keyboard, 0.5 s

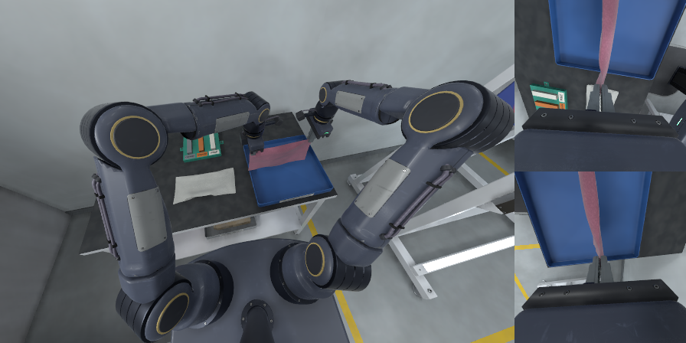R 223 520 517, -4 99 14, -27 -14 95, 2. L -20 518 445, -5 99 14, 26 15 -95, 2. Base. Camera 1473, 0 83 56, 100 0 0

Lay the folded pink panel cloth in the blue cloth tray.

R> a3 r1 x2 L> a3 x2 B -1 -14 -2.1
